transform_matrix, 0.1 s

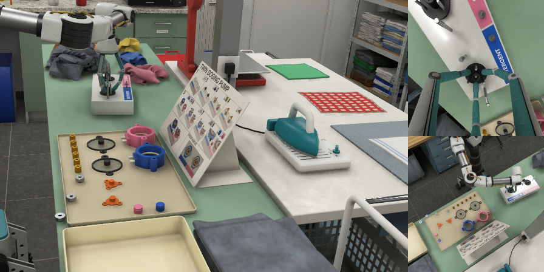R 565 -34 86, 0 0 -100, 30 -96 0, 32, tips 0 -22 199, 19 11 200, -20 11 200. Base. Camera 61 -1924 752, 41 82 -40, 91 -42 7
matrix: 0.955 0.295 0.002 0.565 0.295 -0.955 0.002 -0.034 0.002 -0.002 -1.000 0.086; gripper: 0.032; thumb: 0.000 -0.022 0.199; index: 0.019 0.011 0.200; middle: -0.020 0.011 0.200
base: 0.000 0.000 0.000

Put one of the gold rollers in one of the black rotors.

matrix: 0.955 0.295 0.002 0.565 0.295 -0.955 0.002 -0.034 0.002 -0.002 -1.000 0.104; thumb: 0.000 -0.021 0.199; middle: -0.019 0.011 0.200
